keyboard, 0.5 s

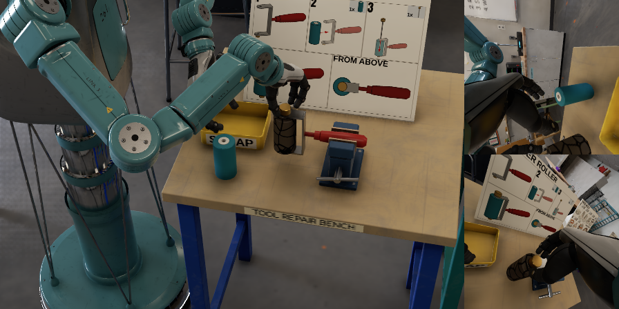R 63 1074 1268, 0 100 -1, 76 0 65, 34, tips 15 23 124, 24 72 126, 6 72 125. L -69 1094 1269, 62 72 -32, 46 0 89, 66, tips 15 -7 125, 21 -87 126, 4 -88 125. Base. Camera 1245, -3 69 72, 100 5 0

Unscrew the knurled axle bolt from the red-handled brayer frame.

R> a1 f3 i1 e49 x14 thumb 0 4 0 index 0 -9 0 middle 1 -10 0
